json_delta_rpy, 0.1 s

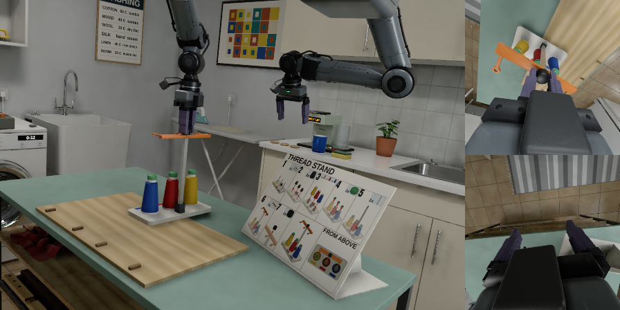R 260 -384 1158, -4 -29 -96, -99 13 0, 94. L 463 -7 1105, 0 -1 -100, -9 100 -1, 26. Base. Camera -309 1013 1280, 49 -85 -19, -85 -52 10

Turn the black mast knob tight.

{"left": {"position": {"x": 0.0, "y": -0.1, "z": 0.0}, "rotation": {"roll": 0.4, "pitch": 0.0, "yaw": -11.8}, "grip": 0.00}}
